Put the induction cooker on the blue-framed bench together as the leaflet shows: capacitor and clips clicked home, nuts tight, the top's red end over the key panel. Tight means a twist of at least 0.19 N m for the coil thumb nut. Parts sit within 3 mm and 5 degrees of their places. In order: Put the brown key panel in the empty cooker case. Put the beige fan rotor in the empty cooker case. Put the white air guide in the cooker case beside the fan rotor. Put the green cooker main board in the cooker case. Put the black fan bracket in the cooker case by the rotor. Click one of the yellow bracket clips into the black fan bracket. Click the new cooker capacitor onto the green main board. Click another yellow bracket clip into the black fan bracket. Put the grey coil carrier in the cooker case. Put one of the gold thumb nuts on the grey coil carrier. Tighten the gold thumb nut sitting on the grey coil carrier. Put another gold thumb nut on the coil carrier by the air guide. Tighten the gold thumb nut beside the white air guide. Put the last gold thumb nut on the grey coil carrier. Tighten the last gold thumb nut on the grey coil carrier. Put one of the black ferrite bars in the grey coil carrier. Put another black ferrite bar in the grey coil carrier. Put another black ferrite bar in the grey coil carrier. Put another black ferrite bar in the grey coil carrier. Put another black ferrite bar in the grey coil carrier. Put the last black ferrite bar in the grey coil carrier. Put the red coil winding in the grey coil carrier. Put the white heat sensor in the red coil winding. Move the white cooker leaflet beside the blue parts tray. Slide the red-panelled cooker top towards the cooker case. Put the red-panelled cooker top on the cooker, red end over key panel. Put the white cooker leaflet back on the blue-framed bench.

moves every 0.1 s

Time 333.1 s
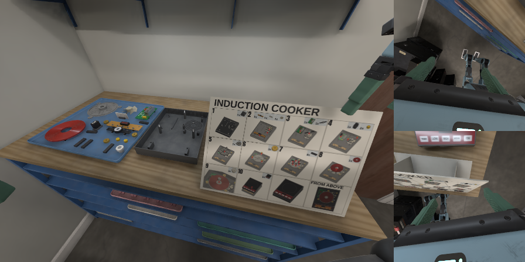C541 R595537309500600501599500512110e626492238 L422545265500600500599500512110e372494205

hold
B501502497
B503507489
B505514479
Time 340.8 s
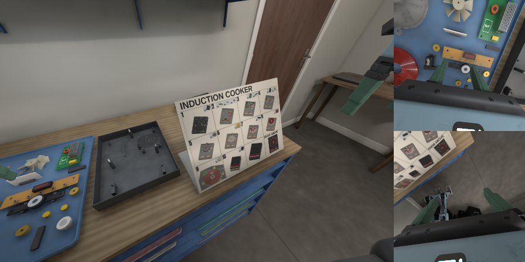C541 R595538309500600501599500512110e626492238 L372582294491598518590500544053e359520207

L520530530506501502500
L514529521505501502500
L507526510
L502517503
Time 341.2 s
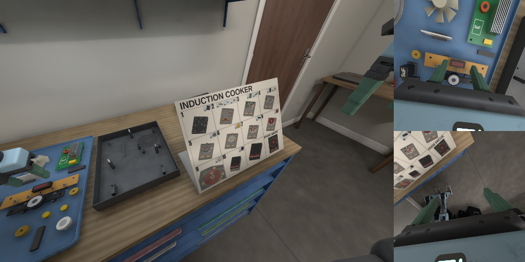C541 R595538309500600501599500512110e626492238 L377594301489597523590500543053e362516218

hold
hold
hold
hold
L499512499
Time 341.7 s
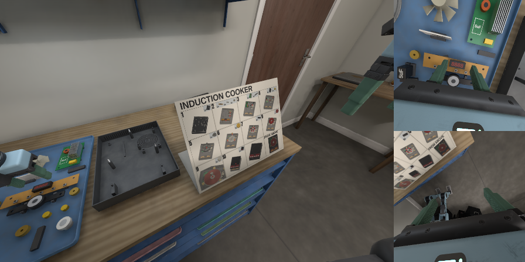C541 R595538309500600501599500512110e626492238 L377595301489597523590500543053e361516219

L499522497500500499500
L499522497
L500515498
L500508499
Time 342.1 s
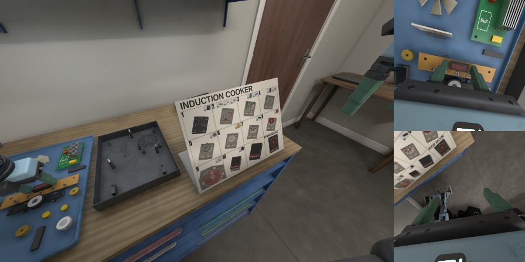C541 R595538309500600501599500512110e627492238 L377603300490597523590499543053e361519220

hold
hold
L500500500500500500460
L500500500500500500460
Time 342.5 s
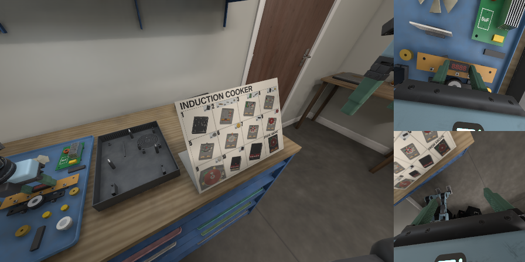C541 R595538309500600501599500512110e627492238 L377604300490597523590499543043e361519220

L500500500500500500460
L500500500500500500490
L500500500500500500490
L500500500500500500490
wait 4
L500487500
L501473501
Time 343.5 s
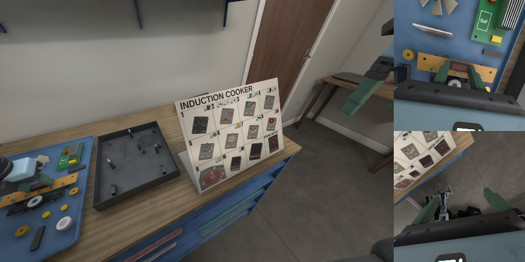C541 R595538309500600501599500512110e627492238 L377600300490597524590499543043e361519219

L509464502
L519464502500499500500
L534476503
L546491505
